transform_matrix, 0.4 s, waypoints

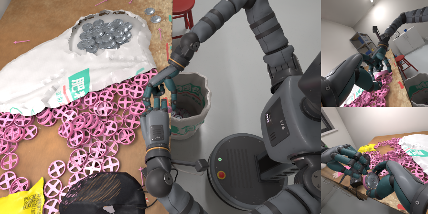R 476 -41 902, -8 76 -65, 100 9 -1, 57, tips 15 9 124, 24 81 126, 6 82 125, -10 43 56, -22 42 50. L 472 0 936, 5 -66 -75, -9 74 -66, 55, tips 15 -13 124, 23 -83 126, 6 -82 125, -10 -40 66, -21 -39 59. Camera 431 276 1511, 7 -46 -88, -100 -4 -6
right matrix: -0.054 0.996 -0.077 0.476 0.648 0.093 0.756 -0.041 0.760 -0.009 -0.650 0.902; gripper: 0.057; thumb: 0.015 0.009 0.124; index: 0.024 0.081 0.126; middle: 0.006 0.082 0.125; ring: -0.010 0.043 0.056; little: -0.022 0.042 0.050
left matrix: -0.994 -0.093 0.051 0.472 -0.104 0.745 -0.659 0.000 0.023 -0.661 -0.750 0.936; gripper: 0.055; thumb: 0.015 -0.013 0.124; index: 0.023 -0.083 0.126; middle: 0.006 -0.082 0.125; ring: -0.010 -0.040 0.066; little: -0.021 -0.039 0.059

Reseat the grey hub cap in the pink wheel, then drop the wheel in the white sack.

right matrix: -0.053 0.996 -0.077 0.476 0.648 0.093 0.756 -0.041 0.760 -0.010 -0.650 0.902; gripper: 0.043; thumb: 0.018 0.043 0.118; index: 0.022 0.064 0.123; middle: 0.006 0.066 0.122
left matrix: -0.994 -0.093 0.052 0.472 -0.104 0.744 -0.660 -0.008 0.023 -0.661 -0.750 0.927; gripper: 0.031; thumb: 0.015 -0.024 0.123; index: 0.023 -0.073 0.125; middle: 0.006 -0.072 0.124
